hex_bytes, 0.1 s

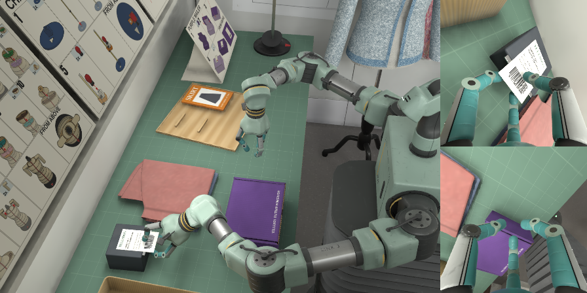R 88 1118 1239, 0 100 0, 98 0 -19, 30, tips 0 -23 147, 20 12 146, -20 11 147. L -229 1213 929, -70 71 9, -70 -71 9, 38, tips 0 27 146, 23 -14 147, -23 -13 146. Base. Camera 1286, -2 67 75, 100 2 0

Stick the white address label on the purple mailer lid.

800800800800800800C91800800800800800800800800800800800800800800800BB1800800800800800800800800800800800800
